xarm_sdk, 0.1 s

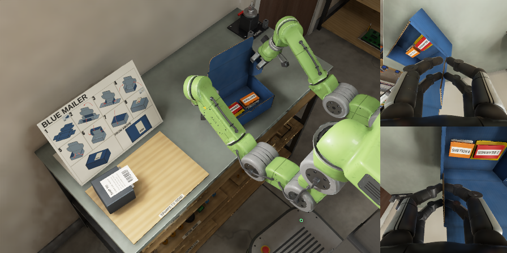R 624 -115 190, 37 2 -93, -7 100 0, 0, tips 18 -7 144, 18 6 143, -18 6 143, -18 -6 144. L 612 161 169, 29 -42 -86, 67 73 -13, 5, tips 18 12 144, 18 -9 144, -18 -9 145, -18 8 145. Base. Camera -70 756 1338, 44 -33 -83, -60 -80 0
right.set_servo_cartesian([624.0, -114.8, 189.8, -179.9, 22.0, -175.9])
right.set_gripper_position(0)
right.move_thumb(18.3, -6.6, 143.5)
right.move_index(18.4, 6.5, 143.3)
right.move_middle(-18.4, 6.4, 143.2)
right.move_ring(-18.4, -6.4, 143.9)
left.set_servo_cartesian([611.8, 160.8, 168.5, -171.3, 29.2, 141.9])
left.set_gripper_position(33)
left.move_thumb(18.4, 12.0, 144.4)
left.move_index(18.4, -8.9, 143.9)
left.move_middle(-18.4, -9.0, 144.8)
left.move_ring(-18.4, 8.4, 144.6)
base.move(0.0, 0.0, 0.0)

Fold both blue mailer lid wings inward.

right.set_servo_cartesian([624.4, -114.9, 189.1, -180.0, 22.0, -176.0])
right.move_thumb(18.3, 7.6, 136.3)
right.move_index(18.4, -16.2, 129.5)
right.move_middle(-18.4, -19.6, 126.2)
right.move_ring(-18.4, 17.7, 129.6)
left.set_servo_cartesian([612.0, 160.6, 168.0, -171.2, 29.2, 141.9])
left.set_gripper_position(0)
left.move_thumb(18.4, 2.0, 140.4)
left.move_index(18.4, 5.1, 137.9)
left.move_middle(-18.4, 6.0, 137.8)
left.move_ring(-18.4, -6.6, 137.6)
base.move(-0.1, 0.0, 0.0)
